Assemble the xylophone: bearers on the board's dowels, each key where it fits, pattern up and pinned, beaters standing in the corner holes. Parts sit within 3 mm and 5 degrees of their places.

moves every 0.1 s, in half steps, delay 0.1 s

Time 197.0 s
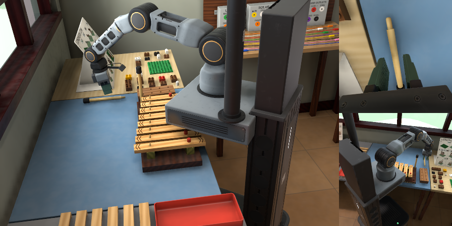C532 R418694617516599501518498402030e472597582

R498498501502500501500
hold
R500500500
hold
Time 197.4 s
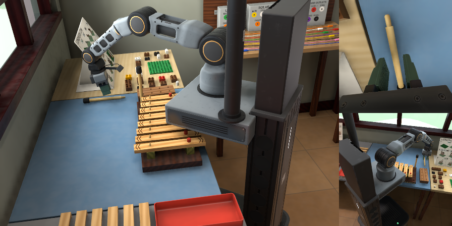C532 R417694616519598502516499401030e471600581

R500500500
R498502501
R496508501499500502500
R494520500501502504500
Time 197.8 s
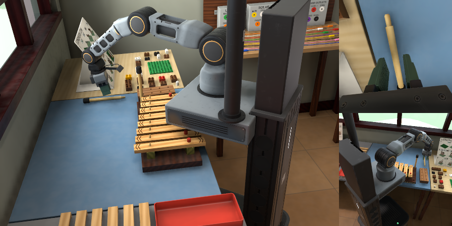C532 R417695617519598502516499401030e471600581

R496534501
R498540501
R499538502
R500526500
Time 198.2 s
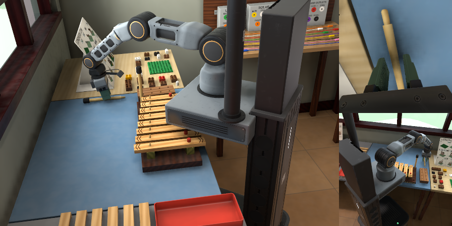C532 R416701617517598502515500401030e470605582

R500512500
hold
hold
R500500500500500500470
hold
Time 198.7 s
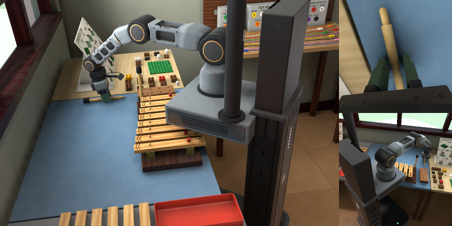C532 R416704617517598502515500401030e470608582

hold
hold
hold
hold
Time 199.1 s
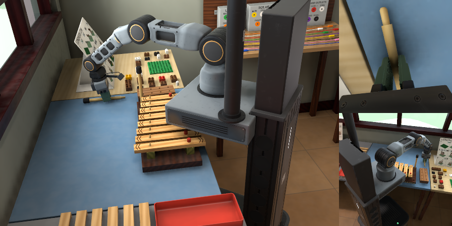C532 R416704617517598502515500401014e470608582

R500498500
R500492500
R502484501499500502500
R514462502496492514500
R532438505495484528500
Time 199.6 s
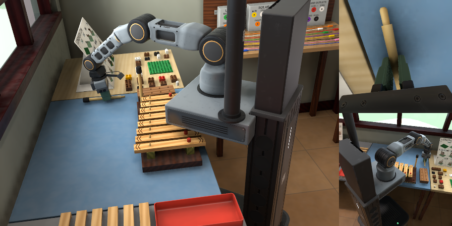C532 R416703617517599502515500401014e470606582

R552422508492478537500
R564422507487476542500
R571426507484474543500
R576430504485474541500
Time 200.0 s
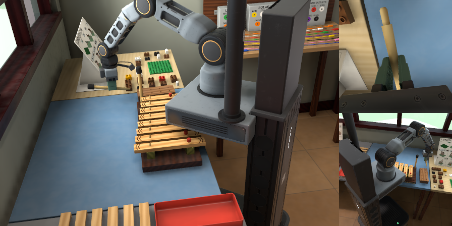C532 R423690618496600499527500404014e481580584

R579436501483474541500
R582440497479474540500
R588448491477474539500
R592458483475472539500
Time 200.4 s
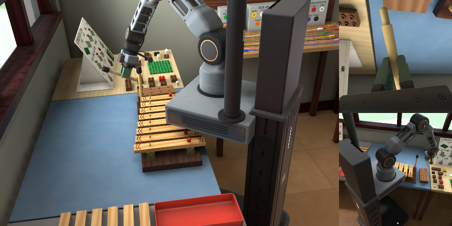C532 R439676618468593484544500410014e497564588

R596474476473472538500
R597488470471472538500
R599502463467474537500
R598510458466472534500
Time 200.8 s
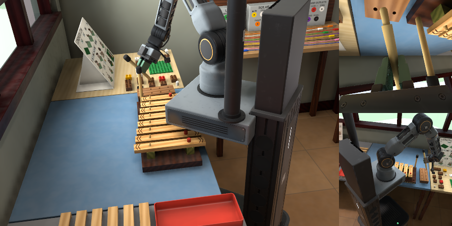C532 R461668614448575459562500421014e511560593

R599516456466472532500
R599518456464472532500
R597520456463480529500
R594522459464488527500
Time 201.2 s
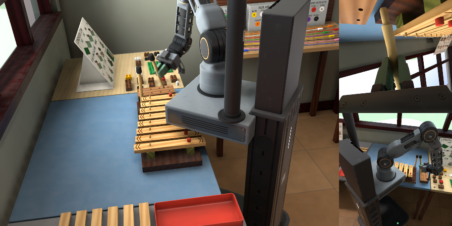C532 R481670605442548434575500434014e521568605

R578520465469492523500
R559518474476496518500
R531512486485496510500
R512506493
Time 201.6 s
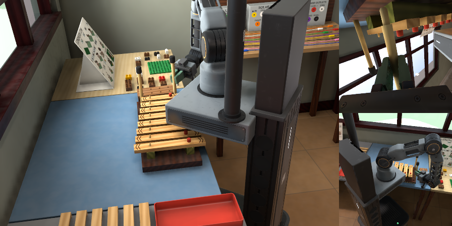C532 R496673599440525424578500438014e531580614

hold
hold
hold
hold
R501504502
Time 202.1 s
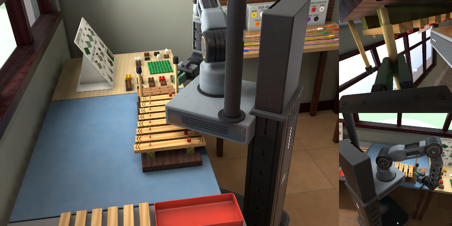C532 R499675597440520423579499439014e531582615

R501508502500502500500
R501514502
R500516500
R500520500
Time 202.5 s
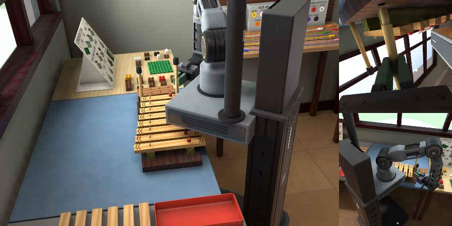C532 R499676598439520423578499438014e532584616

R500522500
R500520500502500499500
R501518498
R500510500
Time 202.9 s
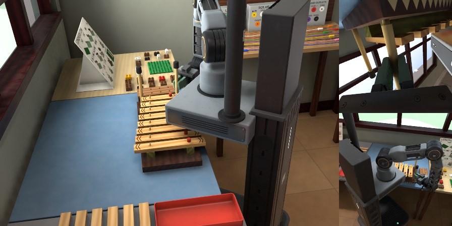C532 R499680598439520423578499438014e532587617

hold
hold
hold
R500502500500500500538
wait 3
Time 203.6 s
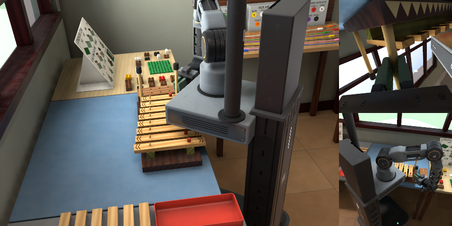C532 R499682598439520423578499438014e531588618

hold
hold
hold
hold
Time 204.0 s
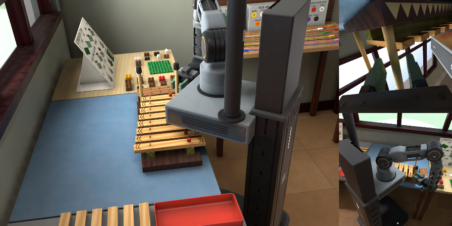C532 R499682598439520423578499438040e531589618

hold
hold
R506498508
R518494524
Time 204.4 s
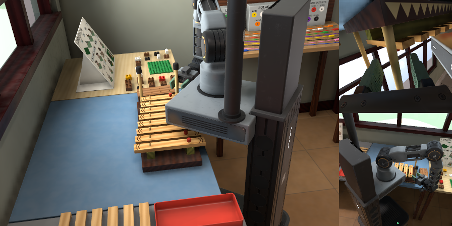C532 R499682598439520423578499438052e531589618

R532486542
R546472558
R553462566
R554456569
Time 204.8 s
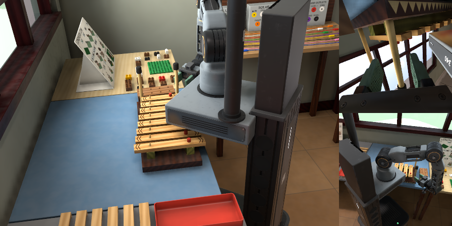C532 R505679606439520423578499438052e537588618

R546458560
R537468545
R524480527
R509490513
